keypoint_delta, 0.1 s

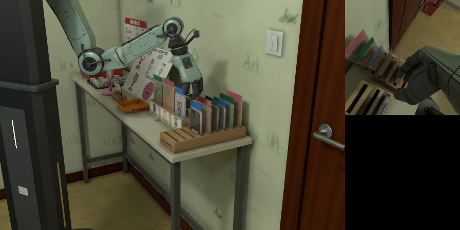R 70 422 1481, -3 85 52, 46 47 -75, 26, tips 19 34 149, 30 79 149, 8 79 149, -13 49 80. Base. Camera 1472, 0 34 94, 100 1 0

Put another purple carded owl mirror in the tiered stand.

R479502493563491510545496494t500500500i500500500m501500500r500500500
